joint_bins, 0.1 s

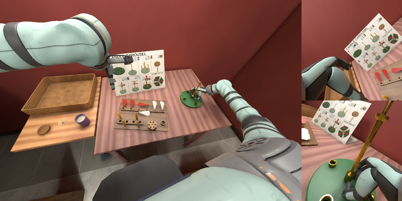R joints 15 57 0 60 118 -73 -14, 459 -515 27, -7 40 -92, 99 15 -1, 13, tips 14 22 90, 14 57 90, 5 36 61. L joints 106 41 -72 110 105 -112 128, 467 -2 335, 0 0 -100, -100 0 0, 81, tips 13 10 103, 18 -89 104, 3 -90 105. Torso joints 247. Camera 129 -31 605, 55 -24 -80, -35 -94 4

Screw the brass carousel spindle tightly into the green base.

151 124 121 96 135 95 107 39 127 125 129 127 132 129 128 128 129 128 128 128 129 128 128 129 255 128 128 128 128 128 128 128 128 128 128
